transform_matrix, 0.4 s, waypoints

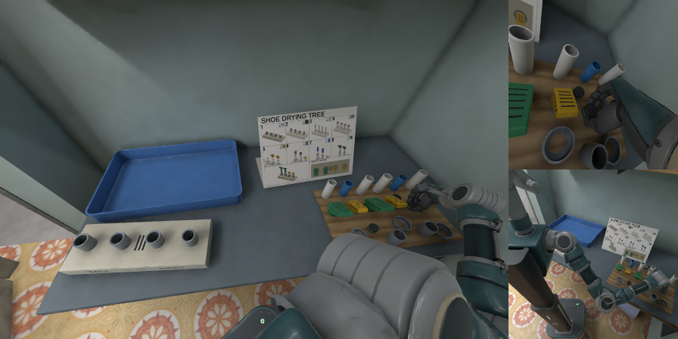R 42 -741 879, 1 0 -100, 49 -87 0, 24, tips 15 26 124, 24 65 126, 6 66 125, -10 40 61, -21 40 55. Base. Head -37 48. Camera 111 -54 1476, 53 -40 -75, -60 -80 0
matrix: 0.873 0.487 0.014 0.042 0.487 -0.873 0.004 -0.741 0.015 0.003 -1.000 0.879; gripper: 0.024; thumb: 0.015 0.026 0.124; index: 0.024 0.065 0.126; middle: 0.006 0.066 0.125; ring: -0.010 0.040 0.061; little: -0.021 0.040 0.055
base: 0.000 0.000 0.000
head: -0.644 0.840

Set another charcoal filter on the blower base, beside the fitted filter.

matrix: 0.855 0.519 0.018 0.066 0.518 -0.855 0.009 -0.720 0.020 0.002 -1.000 0.959; gripper: 0.010; thumb: 0.016 0.039 0.121; index: 0.023 0.057 0.124; middle: 0.006 0.060 0.123; ring: -0.010 0.041 0.057; little: -0.021 0.041 0.052
